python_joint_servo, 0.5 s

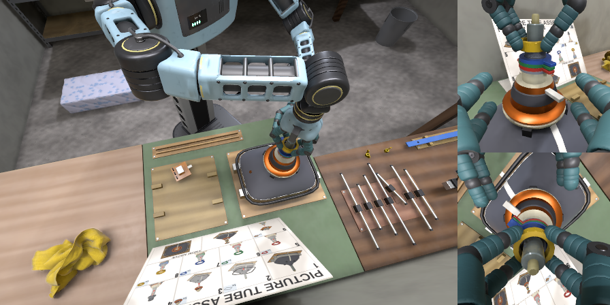R joints 102 19 -99 64 -78 90 -151, 571 -107 244, 0 0 -100, 96 26 0, 21, tips 19 -18 130, 19 19 130, -19 20 130, -19 -19 129. L joints 35 31 -54 94 -64 19 -160, 544 -49 193, 43 -90 -7, -90 -43 0, 87, tips 19 52 131, 19 -51 131, -19 -51 131, -19 51 131. Torso joints 669. Base. Camera 657 -395 723, -33 29 -90, 68 74 -2
right.servo_j([1.772, 0.336, -1.722, 1.124, -1.365, 1.577, -2.634])
right.gripper.move(0.021)
right.move_thumb(0.019, -0.018, 0.130)
right.move_index(0.019, 0.019, 0.130)
right.move_middle(-0.019, 0.020, 0.130)
right.move_ring(-0.019, -0.019, 0.129)
left.servo_j([0.612, 0.542, -0.946, 1.642, -1.125, 0.326, -2.797])
left.gripper.move(0.087)
left.move_thumb(0.019, 0.052, 0.131)
left.move_index(0.019, -0.051, 0.131)
left.move_middle(-0.019, -0.051, 0.131)
left.move_ring(-0.019, 0.051, 0.131)
torso.move(0.669)
base.move(0.000, 0.000, 0.000)

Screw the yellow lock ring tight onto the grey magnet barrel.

right.servo_j([1.778, 0.346, -1.717, 1.139, -1.362, 1.582, -2.629])
right.gripper.move(0.006)
right.move_thumb(0.018, -0.009, 0.127)
right.move_index(0.020, 0.000, 0.122)
right.move_middle(-0.018, 0.000, 0.122)
right.move_ring(-0.018, 0.000, 0.122)
left.servo_j([0.613, 0.545, -0.948, 1.647, -1.127, 0.322, -2.794])
left.move_index(0.019, -0.052, 0.131)
base.move(0.000, 0.000, 0.001)
